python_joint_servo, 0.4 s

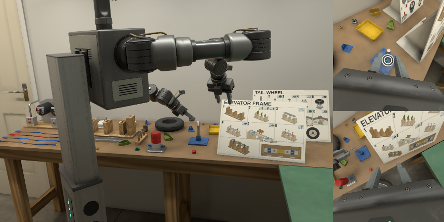R joints 92 30 -94 116 -71 -26 -32, 555 -130 1113, 45 21 -87, 42 -91 0, 45. L joints 34 37 -59 107 -20 -54 -109, 587 166 958, 72 -23 -66, -31 -95 0, 34. Torso joints 886. Base. Camera -381 -1099 1444, 51 81 -27, 84 -55 -5
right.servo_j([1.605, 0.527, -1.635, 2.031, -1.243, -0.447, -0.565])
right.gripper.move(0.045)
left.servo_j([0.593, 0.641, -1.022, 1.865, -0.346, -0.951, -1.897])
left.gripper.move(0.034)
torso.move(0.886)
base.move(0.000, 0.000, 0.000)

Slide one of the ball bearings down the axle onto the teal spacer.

right.servo_j([1.606, 0.526, -1.636, 2.033, -1.244, -0.448, -0.562])
left.servo_j([0.645, 0.581, -1.018, 1.747, -0.373, -0.905, -1.904])
left.gripper.move(0.024)
